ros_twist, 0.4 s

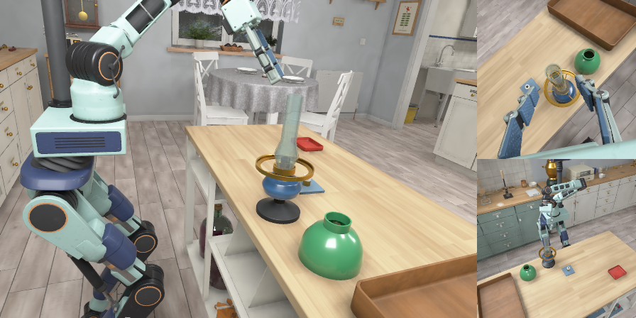R 447 -239 377, 51 -29 -81, -50 -87 -1, 73. Base. Camera 116 -972 475, 31 87 -38, 95 -30 9

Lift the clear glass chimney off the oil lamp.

twist: {linear: {x: 0.000, y: 0.006, z: -0.014}, angular: {x: 0.00, y: 0.00, z: 0.00}}
gripper: {position: 0.073}
cmd_vel: {linear: {x: 0.000, y: 0.000}, angular: {z: 0.000}}
